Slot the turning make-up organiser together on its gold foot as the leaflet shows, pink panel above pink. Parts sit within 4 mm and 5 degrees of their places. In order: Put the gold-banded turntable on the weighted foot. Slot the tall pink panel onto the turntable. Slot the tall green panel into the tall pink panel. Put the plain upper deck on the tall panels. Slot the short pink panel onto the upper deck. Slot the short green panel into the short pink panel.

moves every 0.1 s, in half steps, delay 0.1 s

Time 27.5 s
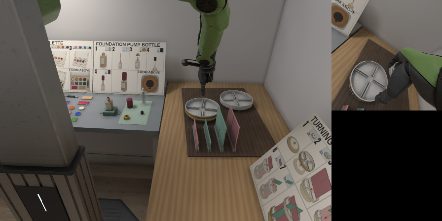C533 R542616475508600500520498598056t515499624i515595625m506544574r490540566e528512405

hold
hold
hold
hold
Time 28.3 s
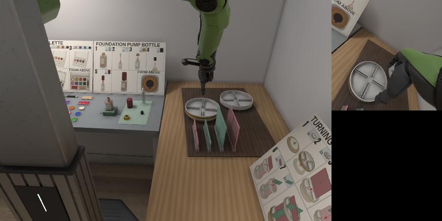C533 R543616475508600500520498598058t515498624i516597625m506543579r490540566e528512405

Rt500492499i506507499m500559540
Rt500495499i505505499m501545521
Rm502526503
Rm501511499
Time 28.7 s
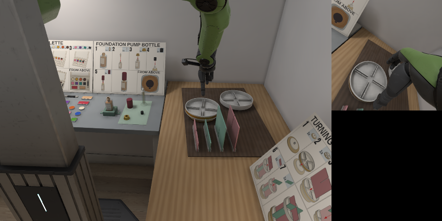C533 R543616475508600500520498598096t515488623i523605624m505597626r490540566e528512405

hold
hold
B500500496
B500500484
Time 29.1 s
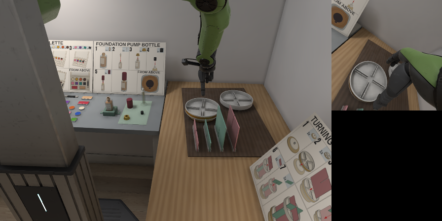C533 R543616475508600500520498598096t515488623i524605624m506606625r490540566e528512405

B500500466
R500500497 B500500450
R500500494 B500500439
B500500434
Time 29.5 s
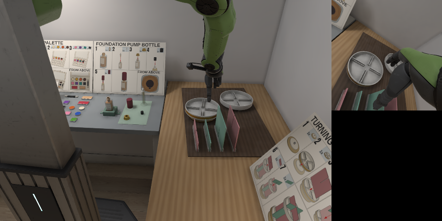C533 R550616459508600499531498595096t515488623i524605624m506606625r490540566e527512394

R500500497 B500500434
B500500440
B500500450
R500498503 B500500466
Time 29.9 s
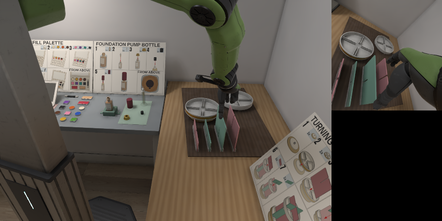C533 R558616429508600498548498588096t515488623i524605624m506606625r490540566e523512370

R498498504 B500500483
R498498504
R498498504
hold
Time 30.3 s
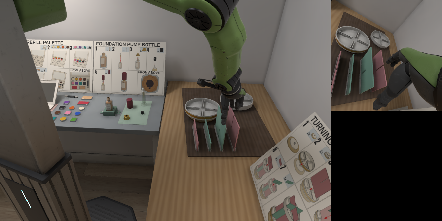C533 R559616423508600498552498585096t515488623i524605624m506606625r490540566e521512362

hold
hold
hold
hold
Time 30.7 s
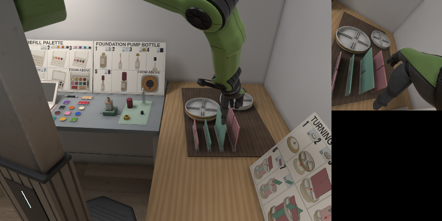C533 R559616423508600498552498585096t515488623i524605624m506606625r490540566e521512362

hold
hold
hold
hold
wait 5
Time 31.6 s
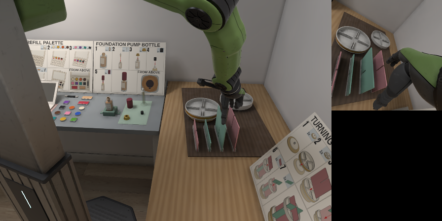C533 R559616423508600497552498585096t515488623i524605624m506606625r490540566e521512362

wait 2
R503492509496504496500t500513501i500488501m500491500
R505484514492508488500t500517501i500484501m500487500
R505476520492516486500t500515501i500486501m500487501
R505468523493524484500t500513500i500488500m500487500
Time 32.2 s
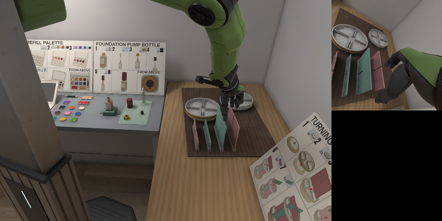C533 R560613425513599493556498583077t515502624i524592625m506596625r490540566e522510364

R502468520499530487500t500514500i500488500m500488500
R501472516507532493500t500513500i500489500m500488500
R503480511513532499500t500511500i500488500m500488500
R504484510516530502500t500509500i500488500m500488500
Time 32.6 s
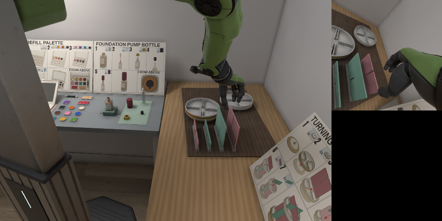C533 R560608428518598491571494570050t515516624i524579625m506582625r490540566e524507367

R505488509518528505500t500509500i500487500m500488500
R507492507520528506500t500509500i500494500m500488500
R508496506521526508500t500503500i500495500m500495500
R510496505521524510500t500504500m500495500
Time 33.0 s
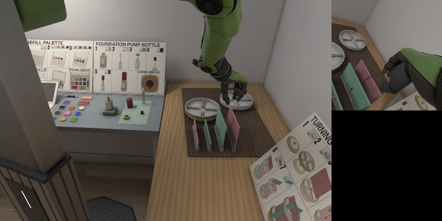C533 R562605431513599502586488550022t515528625i524565626m506565626r490540566e525506368

R513496505522524512500t500502499m500498499
R515496505522524512500t501508498i499495499m500495499r500500498
R517496503522526512500t500501500i500498500m500499500r500500499
R517496503522524512500t500505499i499497499m500498499r500500499
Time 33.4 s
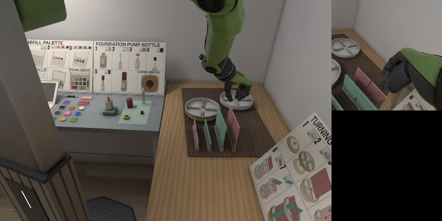C533 R564604432506598516594489531013t516533623i524561625m506561625r490540565e525505369

R516496502522524512500t499498501i500502500m500502500r500500501
R514496500521524510500
R514494500519526512500
R513494502519524512500
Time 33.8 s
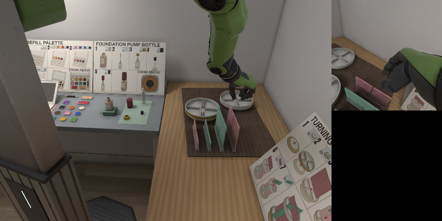C533 R568603433502595531599494511015t515532624i523562625m506562625r490540566e526505369

R510498502515518510500
R506500500510512507500
hold
hold
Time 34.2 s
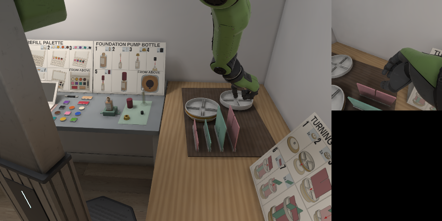C533 R570603434500591541600501499016t515532624i524562625m506563625r490540566e527503371

hold
R500502500
R500514500e497520494
R500532500e496538493
R500548500e493554487
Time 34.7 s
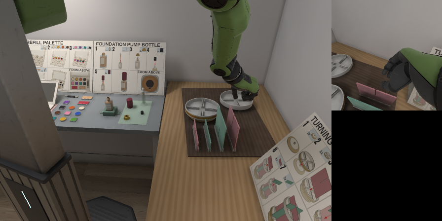C533 R570605434500591541600500499016t515531624i524562625m506563625r490540566e527504371

R501556501500500500500e488568478
R500556503e486572477
R500550503e493556490
R501546504e500544500
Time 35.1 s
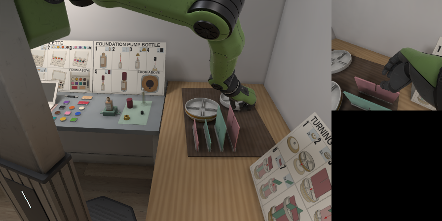C533 R569615433500591542600500500016t515531624i524562625m506563625r490540566e525518368

R500538506e511524517
R501526504e514508523
hold
hold
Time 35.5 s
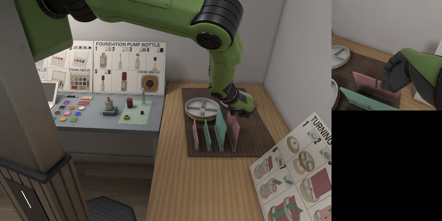C533 R570623434500591541600500499016t515531624i524562625m506563625r490540566e526524370

hold
hold
hold
R499504501e500504500
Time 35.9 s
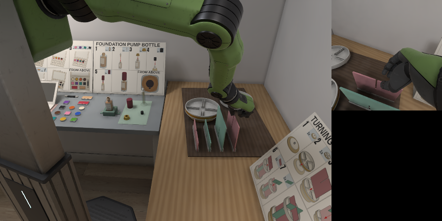C533 R570623434500591541600500499016t515531624i524562625m506563625r490540566e526523371

R499516501e500518500
R500532500e499534499
R500544500e499546496
R501544501e501542501
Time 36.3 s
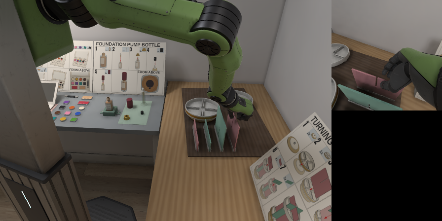C533 R569628434500591541600500499016t515531624i524562625m506563625r490540566e526527370

R500532503e501530504
R499514501e501514501
hold
R499498499
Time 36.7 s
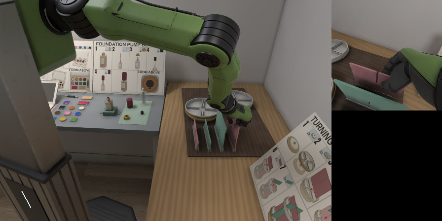C533 R570633434500591541600500499016t515531624i524562625m506563625r490540566e526534371

hold
hold
Rt500504500i500496500m500497500
Rt500505500m500496500
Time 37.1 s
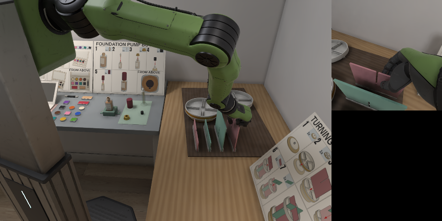C533 R570633434500591541600500499016t515532624i524562625m506563625r490540566e526534371

Rt500505500i500495500
Rt500505500i500495500m500496500
Rt500504500i500495500m500496500
Rt500504500i500495500m500496500
